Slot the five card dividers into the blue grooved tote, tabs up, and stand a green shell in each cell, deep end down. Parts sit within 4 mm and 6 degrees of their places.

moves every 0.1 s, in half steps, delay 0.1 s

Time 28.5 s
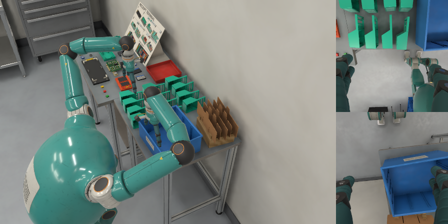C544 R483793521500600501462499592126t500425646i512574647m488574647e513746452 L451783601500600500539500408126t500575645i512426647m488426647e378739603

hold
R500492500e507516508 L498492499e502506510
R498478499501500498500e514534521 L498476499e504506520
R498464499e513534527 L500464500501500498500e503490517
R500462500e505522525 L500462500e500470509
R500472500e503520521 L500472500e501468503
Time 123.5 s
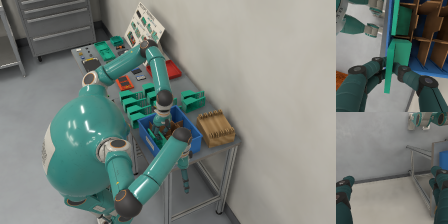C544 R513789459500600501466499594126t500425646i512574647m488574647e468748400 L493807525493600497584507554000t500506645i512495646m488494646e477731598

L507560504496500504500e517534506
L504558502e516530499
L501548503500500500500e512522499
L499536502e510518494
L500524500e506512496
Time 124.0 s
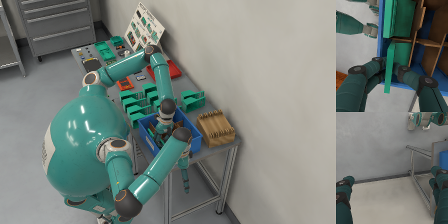C544 R513789459500600501466499594126t500425646i512574647m488574647e468748400 L494821526490599496584511554000t500506645i512495646m488494646e481739599

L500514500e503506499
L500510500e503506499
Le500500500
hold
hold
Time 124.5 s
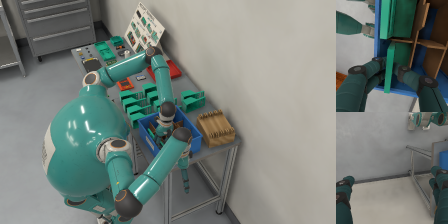C544 R513789459500600501466499594126t500425646i512574647m488574647e468748401 L494824526490599496584511554000t500506645i512495646m488494646e482741598

L502500501t500497499i500503499m500502500
L504500502t500499500i500501500m500501500
L505500503t500502500i500498500m500499500
L505498503t500503500i500497500m500497500
L504492502t500504500i500496500m500496500
L500486500t500508500i500490500m500491500
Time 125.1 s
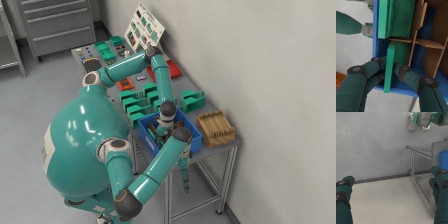C544 R513789459500600501466499594126t500425646i512574647m488574647e468748401 L495824527490599496584511554000t500508645i512493646m488492646e482741598

L498478499t500509500i500490500m500491500
L496472500
L491460496i500496500m500497500
L488452496e486472502
L499458515500494500500e482474518
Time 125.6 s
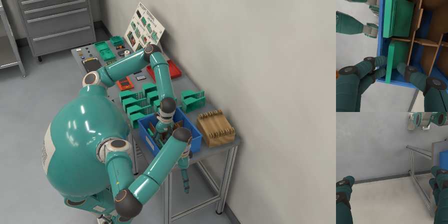C544 R513789459500600501466499594126t500425646i512574647m488574647e468748401 L494817526490599495584511554018t500518645i512482647m488482646e481738599

L512472542499484502500e482486540
L532488574499474502500t500501500e480498562
L547496598500466500500e472500578
L553502612500462500500t500501501e468506582
L554502615499462502500e468514578
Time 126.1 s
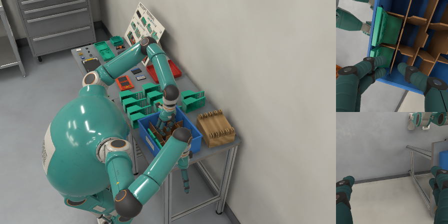C544 R513789459500600501466499594126t500425646i512574647m488574647e468748401 L499810540491599493573511568019t500519645i512482647m488482646e475735612

L555502613499462502500e468514569
L555502613500462500500e469512558
L555500613503462499500
L555502613502460501500
L555500613500460500500
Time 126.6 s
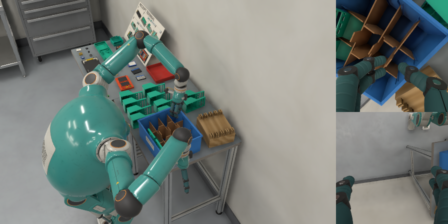C544 R513789459500600501466499594126t500425646i512574647m488574647e468748400 L515810572494599489544513589020t500519646i512482647m488482646e466738630

L555502613500462500500e479516532
L555506613501462498500e487514522
L553514612501462498500e493520519
L555538613500462500500e504534513
L557558614500462500500e517544506
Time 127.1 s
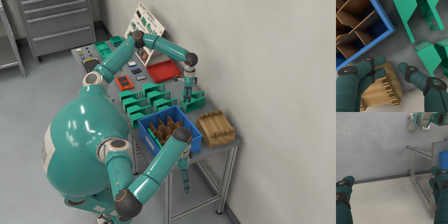C544 R513789459500600501466499594126t500425646i512574647m488574647e468748400 L530811602498599487509513599020t500519646i512482647m488482646e462744639

L555572613501460498500
L554568610501462498500
L550548601501466498500
L545524590501468498500
L537508573501474498500
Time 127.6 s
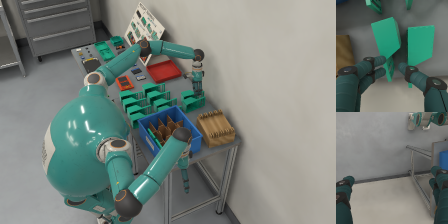C544 R513789459500600501466499594126t500425646i512574647m488574647e468748400 L544827633503599486475514596020t500519646i512482647m488482646e468759638

L529504550501482498500
L517502529501490498500
hold
hold
L501500498502500501500
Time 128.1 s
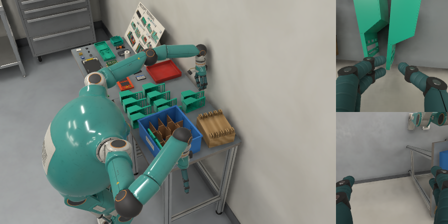C544 R513789459500600501466499594126t500425646i512574647m488574647e468748401 L550828645506599487461515591020t500519646i512482647m488482646e475767632

hold
L503502499498500499500
L504508496491504496500
L505520489486508493500
L506538492487506494500
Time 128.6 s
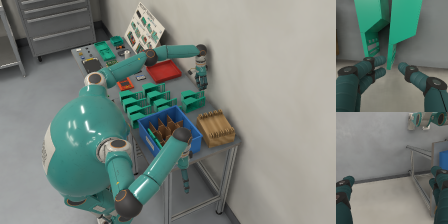C544 R513789459500600501466499594126t500425646i512574647m488574647e468748401 L551828644507599484462517591020t500519646i512482647m488482646e475768632

L504552497490504497500
L501558498
L499556502
L498542504
L498526504
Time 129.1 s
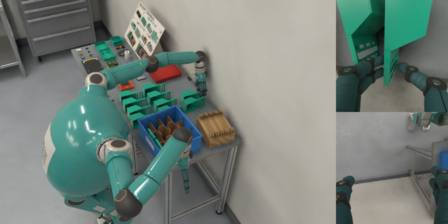C544 R513789459500600501466499594126t500425646i512574647m488574647e468748401 L552842643508597477466524591020t500519646i512482647m488482646e477778630

L501510503
L500504500
hold
hold
Lt500494500i500505500m500504500
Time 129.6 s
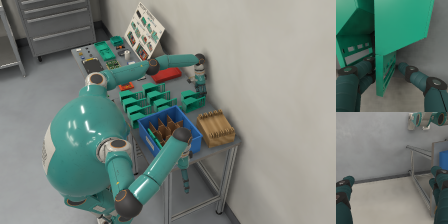C544 R513789459500600501466499594126t500425646i512574647m488574647e468748401 L552845643508597477466524591020t500519646i512482647m488482646e478780629

hold
Lt500494500m500504500
Lt500494500i500505500m500504500
Lt500494500i500505500m500504500
Lt500494500i500505500m500505500
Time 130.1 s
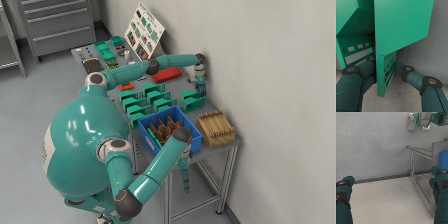C544 R513789459500600501466499594126t500425646i512574647m488574647e468748401 L552845643508597477466524591009t500512646i512487647m488486646e478780629

Lt500495500i500505500m500505500
Lt500500499i500505500m500499500
Lt500498499i500501500m500501500
Lm500501499
L500498500t500497499i500500499
L500490500
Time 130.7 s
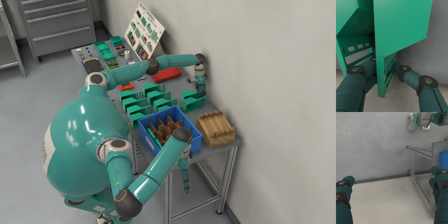C544 R513789459500600501466499594126t500425646i512574647m488574647e468748401 L552845643508597477466524591001t500508646i512491647m488489647e478780629

L502478501
L500460500
L500444500e489454512
L499432502503500499500e492446512
L496430500507500504500e489450504
